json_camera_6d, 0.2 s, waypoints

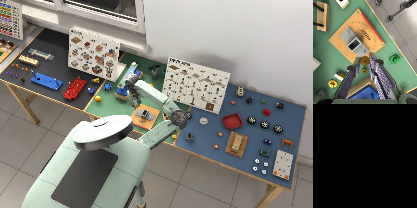R -132 8 1901, 3 57 82, -90 36 -22, 23. Base. Camera 1669, -3 -57 -82
{"arm": {"position": [-0.132, 0.008, 1.901], "rotation": [0.425, 0.733, -0.531, -0.905, 0.365, -0.221], "gripper": 0.023}, "base": [0.000, 0.000, 0.000]}

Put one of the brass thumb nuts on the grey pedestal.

{"arm": {"position": [-0.130, 0.029, 1.931], "rotation": [0.433, 0.733, -0.524, -0.901, 0.375, -0.220], "gripper": 0.013}, "base": [0.000, 0.000, 0.000]}
